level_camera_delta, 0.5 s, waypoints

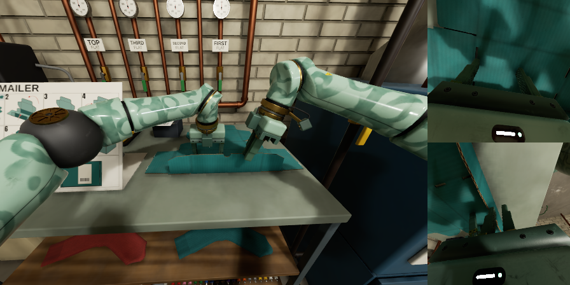R 98 220 343, -34 94 1, 2 2 -100, 15. L -21 286 447, 0 97 24, 100 0 1, 80. Base. Head 5 28. Camera 1154, 0 47 88, 100 0 0

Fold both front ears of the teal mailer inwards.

R585484479533506468521 L464420471500458489452 B500500500
